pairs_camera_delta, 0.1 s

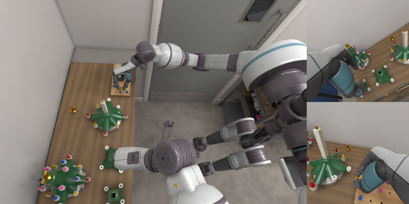R -185 -87 1000, -13 78 61, -99 -13 -4, 0, tips 21 43 153, 25 71 155, 9 56 79. L -85 216 624, -10 46 88, 99 2 11, 35, tips 22 -20 153, 22 -96 154, 8 -55 93. Base. Camera 995, 10 -45 -88

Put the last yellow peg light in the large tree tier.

R: position x=-7 y=+42 z=-25 rotation rx=-0.1 ry=-0.1 rz=+0.0 thumb thumb_x=+1 thumb_y=+10 thumb_z=-3 index index_x=+1 index_y=-10 index_z=-3 middle middle_x=+0 middle_y=+0 middle_z=+0 | L: position x=+0 y=+0 z=+0 rotation rx=+0.1 ry=+0.0 rz=+0.0 grip=+1 thumb thumb_x=-1 thumb_y=+1 thumb_z=+0 index index_x=+0 index_y=+0 index_z=+0 middle middle_x=+0 middle_y=+0 middle_z=+0
